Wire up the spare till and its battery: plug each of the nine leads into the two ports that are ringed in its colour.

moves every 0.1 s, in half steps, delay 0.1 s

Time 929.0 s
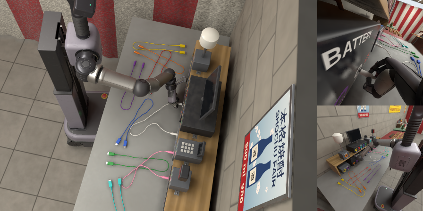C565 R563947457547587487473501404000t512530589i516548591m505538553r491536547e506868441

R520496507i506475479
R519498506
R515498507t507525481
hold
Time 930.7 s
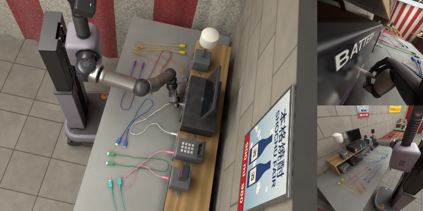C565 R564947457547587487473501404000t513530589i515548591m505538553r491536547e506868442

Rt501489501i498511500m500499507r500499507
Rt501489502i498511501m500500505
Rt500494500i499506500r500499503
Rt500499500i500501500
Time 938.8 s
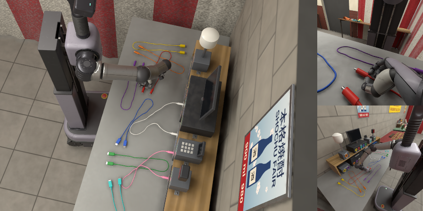C565 R511954486484578439403499524002t514527591i516548592m506536563r492533556e506876465

Rt501505497i501495497m500500498r500500498
Rt501506497i501494497m500500497
Ri501493497r500500497
Rt501507496i501493496m500500497
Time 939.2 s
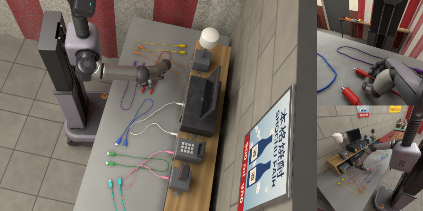C565 R511954486484578439403499524002t514527591i516547592m506537561r491534555e506876465

Rt501508496i502492496m500500497r500500497
Rt501509496i502491495
Rt501510496m500500497
Rt501511495i501490494r501500498
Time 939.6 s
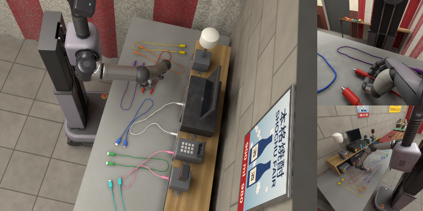C565 R511955486484578439403499524002t514527591i517547592m506537557r491534553e506876465

R502502496i500489493m500500497r501500498
R502484496t502512494i501489493m500501498
R502462493497498500500t502513493i502488493r500500498
R508440484500484500500i501488492r500500498
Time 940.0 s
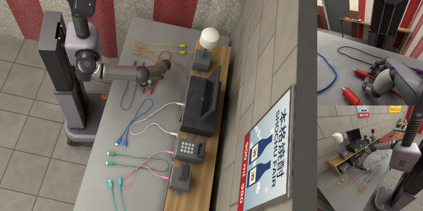C565 R511954485485577439403500524002t514527591i517546592m506537554r492534551e506876465

R515432469504462499500t502511494i502490494m500500499r500500498
R527440446507432500500t501508496i501493496r500501498
R538456423510406500500
R546466407511388502500t501509495i502492495r500501499
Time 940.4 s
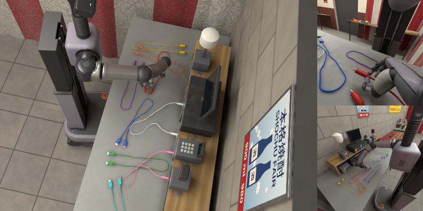C565 R514946481495578438400500508002t514527591i515546592m506537553r492534549e508867461

R551472401512380503500t501509496i502492496r500501499
R553474400512376506500t501510495i502491495
R555476398509376509500t501511494i501489493
R565484398507382510500t502510495i500490494m500501499r500501499
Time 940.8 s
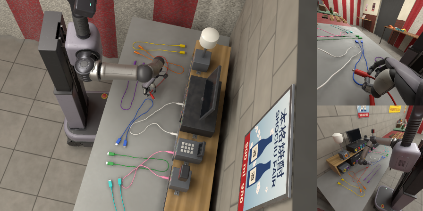C565 R524941464533583455419501442002t514527591i518546593m506537553r492536547e508852452

R574494401507392510500t503509496i499492495
R585512416503420508500t503510495i501491494
R588528434502450506500t501509496i502492496
R583536454t501510495i500491494
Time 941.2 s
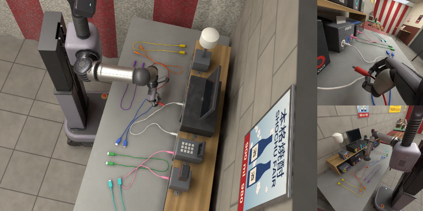C565 R534940451547586478457501410000t515530590i518543591m506538552r492537547e506845443

R572536467t501511495i499490494
R549526479t502512494i502489493
Rt502512494i502490494
Ri502490493
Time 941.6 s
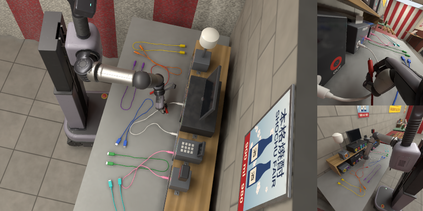C565 R547946444547587483466500406000t515533589i517541590m506538552r492537547e506850442

hold
hold
Rt502512493i502489492
hold
